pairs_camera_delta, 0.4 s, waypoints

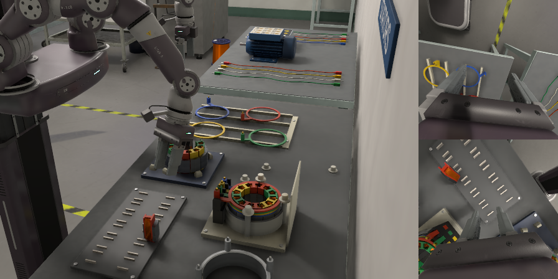R -111 71 1138, -24 95 21, -72 -32 62, 38. L -90 -320 1712, 1 89 46, 30 -44 85, 94. Base. Camera 687, -1 -89 -46

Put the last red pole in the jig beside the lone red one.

R: position x=-24 y=+58 z=-115 rotation rx=-10.6 ry=-26.5 rz=-6.8 | L: position x=+0 y=+0 z=+0 | base forward=+0 left=+0 turn_left=+0.0
